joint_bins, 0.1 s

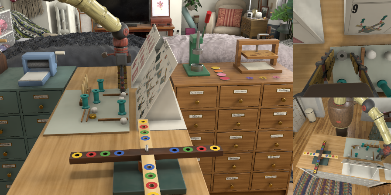R joints -46 87 9 30 0 53 45, 590 583 30, 0 0 -100, 2 -100 0, 48. Torso joints 429. Base. Camera 659 -956 574, 3 93 -37, 100 -4 -1

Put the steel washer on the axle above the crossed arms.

128 128 128 128 128 128 128 43 128 128 128 128
